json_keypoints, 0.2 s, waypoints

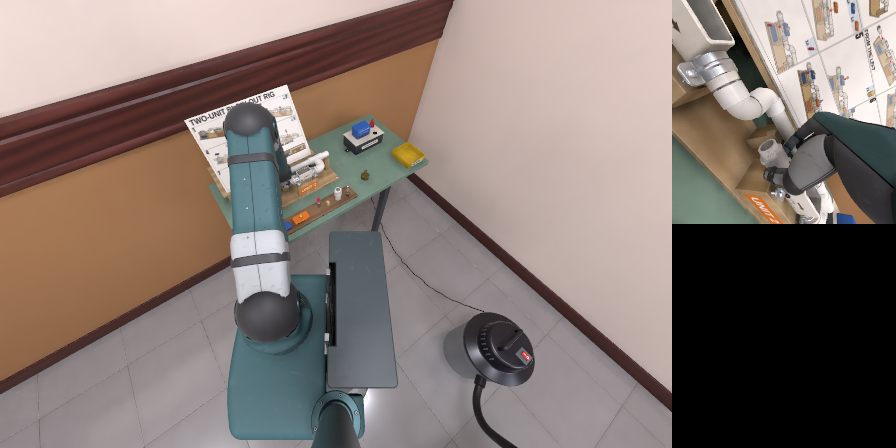R 145 -617 104, -31 -21 -93, 57 -82 0, 13, tips 20 28 124, 15 67 125, 6 45 63. Base. Head -90 58. Camera -58 105 912, 0 -53 -85, -100 0 0
{"arm": {"points": [181.7, -590.8, 215.7, 135.5, -602.8, 104.4, 154.3, -630.2, 104.5], "thumb": [20.2, 27.8, 123.8], "index": [15.1, 67.5, 124.8], "middle": [6.4, 44.6, 62.8]}, "base": [0.0, 0.0, 0.000], "head": [-1.572, 1.014]}

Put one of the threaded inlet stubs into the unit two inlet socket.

{"arm": {"points": [176.9, -592.7, 215.1, 134.5, -610.1, 103.8, 145.9, -626.9, 103.9], "thumb": [18.8, 58.9, 110.7], "index": [21.4, 34.5, 109.9], "middle": [6.3, 44.7, 62.7]}}
